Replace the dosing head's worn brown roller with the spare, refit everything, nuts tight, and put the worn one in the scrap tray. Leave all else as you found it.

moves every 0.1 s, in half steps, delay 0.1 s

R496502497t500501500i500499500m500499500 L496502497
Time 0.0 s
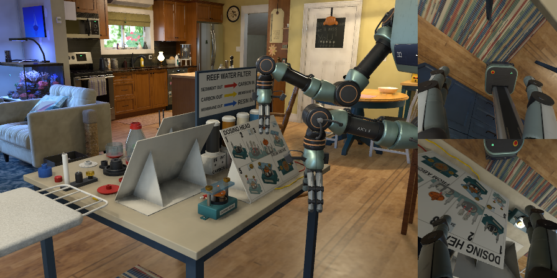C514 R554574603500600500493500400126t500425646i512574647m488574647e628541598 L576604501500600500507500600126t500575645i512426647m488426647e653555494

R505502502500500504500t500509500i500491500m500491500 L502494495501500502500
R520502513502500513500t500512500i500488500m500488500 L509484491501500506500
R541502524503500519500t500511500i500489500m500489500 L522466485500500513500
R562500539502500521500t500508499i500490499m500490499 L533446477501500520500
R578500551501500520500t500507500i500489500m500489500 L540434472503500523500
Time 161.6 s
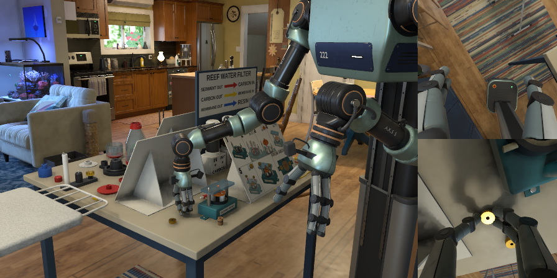C514 R479638554500600500554500416019t500481646i512516647m488516647e549550567 L545577421467594490469500595126t500575645i512426647m488426647e631555451

Rt500512496i500492497m500493498
R496500502t500510496m500493498
R496490502i500491497m500492498
R498476501500490500500t500510496
R501458502500476500500
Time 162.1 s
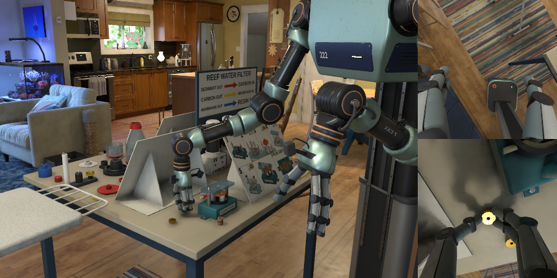C514 R479637554500600500554500416016t500483645i512516647m488516646e550551567 L545577421467594490469500595126t500575645i512426647m488426647e631555451

R511436508500458500500t500511496m500491497
R528418515500440500500i500490496
R552414524499428498500t500513495i500489496m500490496
R576422532501424497500t500514495i500488496m500489496
R593440539501422497500
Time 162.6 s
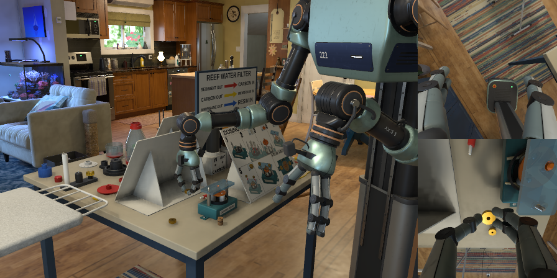C514 R488616557499600500589501454015t500483645i512516646m488516646e565552582 L545577421467594490469500595126t500575645i512426647m488426647e631555451

R599464543499426498500
R593482539499432498500t500514494
R579496533499444498500
R562508525499454498500
R542514517499468498500
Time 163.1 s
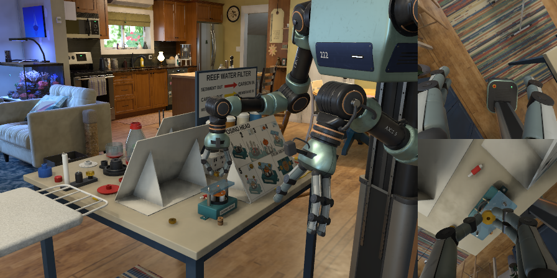C514 R513608567499600500599501514015t500484645i512516647m488516646e583543604 L545577421467594490469500595126t500575645i512426647m488426647e631555451

R524516513499480498500
R512514507501488497500
R502512504501494497500
R497508504500498500500
R496504502
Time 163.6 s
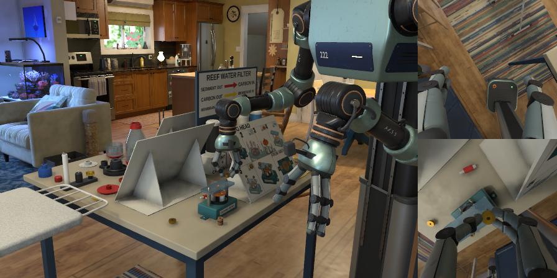C514 R518610569500600500596500529015t500484645i512516647m488516646e585541606 L545577421467594490469500595126t500575645i512426647m488426647e631555451

hold
hold
R496508502
R494512501
R494512501
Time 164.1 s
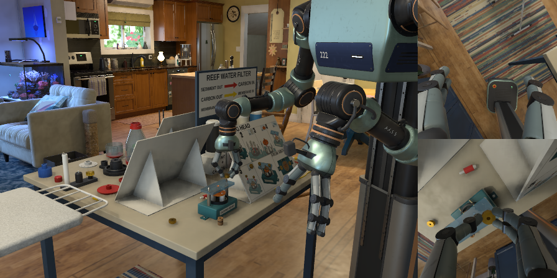C514 R518611569500600500596500529015t500484645i512516647m488516646e586542605 L545577421467594490469500595126t500575645i512426647m488426647e631555451

R496512502
R498512501
R498512501
R496510502
R496510502
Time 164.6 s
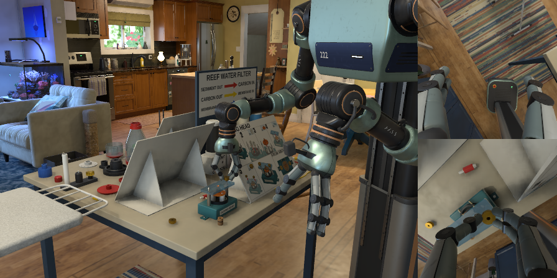C514 R518613569500600500596500529015t500484645i512516647m488516646e586542604 L545577421467594490469500595126t500575645i512426647m488426647e631555451

hold
hold
R497506504500548500500
R497506504500594500500
R497506504500610500500
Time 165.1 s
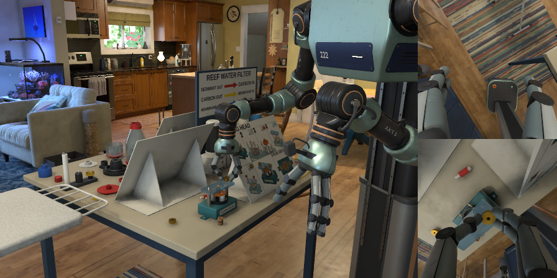C514 R518613569500600500600500504015t500484645i512515647m488516646e586543604 L545577421467594490469500595126t500575645i512426647m488426647e631555451

R497506504500614500500
R497504504500614500500
R497504504500614500500
R499506503500612500500
R499506503500614500500
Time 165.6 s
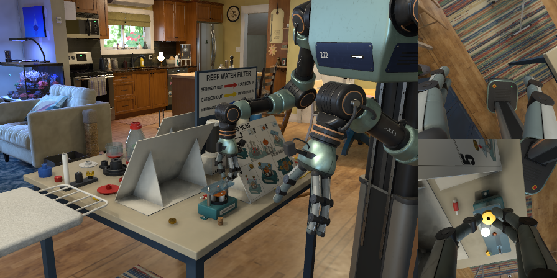C514 R518613570500600500552500415015t500484645i512516647m488516646e586542604 L545577421467594490469500595126t500575645i512426647m488426647e631555451

R499504503500612500500
R499504503500612500500
R499506503500614500500
R499506503500612500500
R498504501500614500500
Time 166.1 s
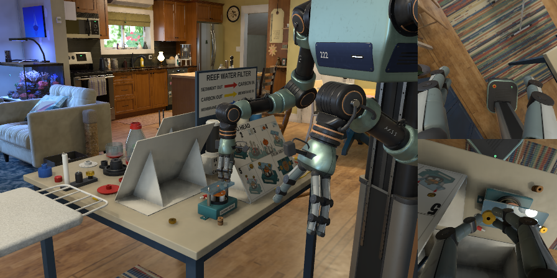C514 R518613570500600500451500413015t500484645i512516647m488516646e587542605 L545577421467594490469500595126t500575645i512426647m488426647e631555451

R498504501500614500500
R498504501500612500500
R498504501500612500500
R498504501500612500500
R497504499500614500500
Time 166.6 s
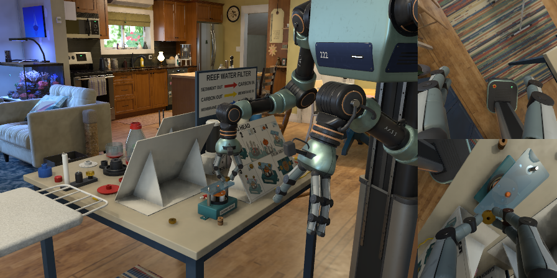C514 R519613569500600500401500511015t500484645i512516647m488516646e587542604 L545577421467594490469500595126t500575645i512426647m488426647e631555451

R497504499500614500500
R496504500500612500500
R496504500498614501500
R496504500498614501500
R496504502499614498500
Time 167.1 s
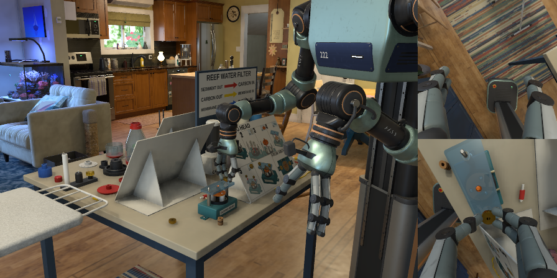C514 R518613569499600500463500593015t500484645i512516647m488516646e587543604 L545577421467594490469500595126t500575645i512426647m488426647e631555451

R495504503499612498500
R495504503500614500500
R496504502500614500500
R496504502500612500500
R495504503500580500500
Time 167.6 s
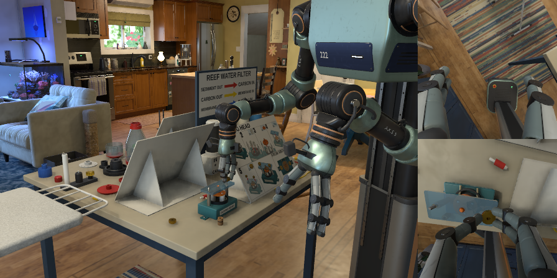C514 R518614569500600500555500584015t500483645i512515647m488516646e586543603 L545577421467594490469500595126t500575645i512426647m488426647e631555451

R496504502500532500500
R496504502500508500500
hold
Rt500512495i500490496
R496504502500496500500t500505498i500495498m500495498
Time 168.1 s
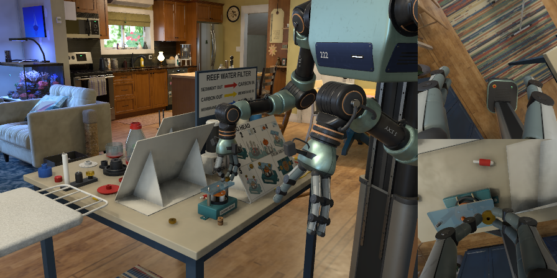C514 R518614569500600500574500567015t500483645i512515647m488516646e586543603 L545577421467594490469500595126t500575645i512426647m488426647e631555451

R496504502500492500500t500499500i500501500m500501500
R496504502500462500500t500498500i500502500m500502500
R496504502500418500500t500497500i500503500m500503500
R496504502499394498500t500497500i500504500m500504500
R498504501499390498500t500496500i500505500m500505500
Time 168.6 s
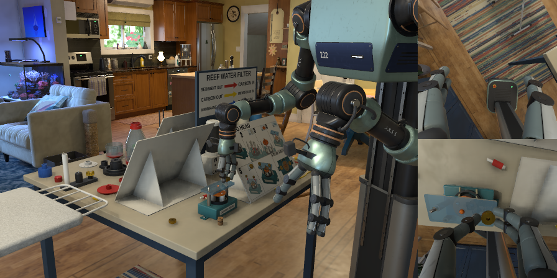C514 R518614569500600500529500596022t500480645i512519647m488519647e586543603 L545577421467594490469500595126t500575645i512426647m488426647e631555451

R498504501500392500500m500504500
R498504501500388500500m500502500
R498504501500386500500
R498504501500390500500
R496504502499390498500
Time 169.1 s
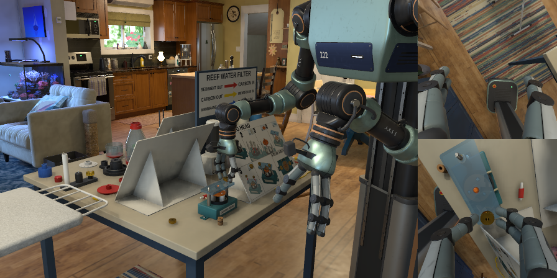C514 R518613569500600500439499580029t500477645i512522647m488522647e586543603 L545577421467594490469500595126t500575645i512426647m488426647e631555451

R496504502499390498500
R496504502500390500500
R498504501500388500500
R498504501500390500500
R499504503500390500500
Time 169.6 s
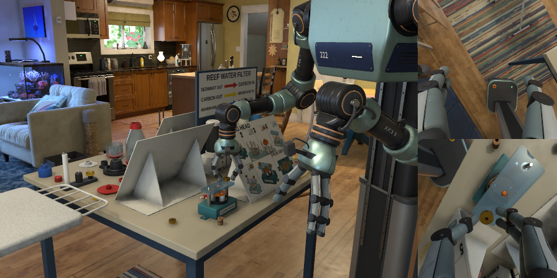C514 R518614569500600500401500488029t500477645i512522647m488522647e586543604 L545577421467594490469500595126t500575645i512426647m488426647e631555451

R497504504500388500500
R496504502499388498500
R496504502499388498500
R496502502500388500500
R498502501500390500500
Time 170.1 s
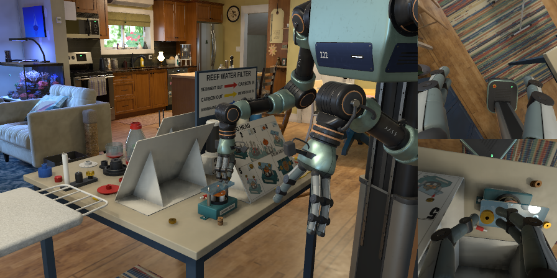C514 R518613569500600500461500408029t500477645i512522647m488522647e586542604 L545577421467594490469500595126t500575645i512426647m488426647e631555451

R498504501500388500500
R498504501500390500500
R498504501500388500500
R496504502500388500500
R496504502500388500500
